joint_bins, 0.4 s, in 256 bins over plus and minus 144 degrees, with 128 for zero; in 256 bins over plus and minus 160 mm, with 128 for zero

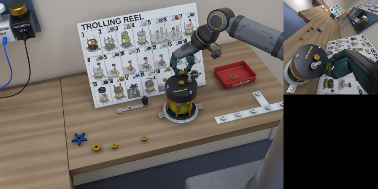R joints 53 85 95 90 -65 64 -36, 534 73 964, 0 -2 -100, 36 93 -2, 10, tips 13 28 104, 21 51 105, 6 51 105. Torso joints 579. Base. Camera -220 350 1658, 70 -13 -70, -23 -97 -6

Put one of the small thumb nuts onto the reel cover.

127 109 120 141 107 120 192 0 128 128 128 128 128 128 128 128 128 126 128 128 128
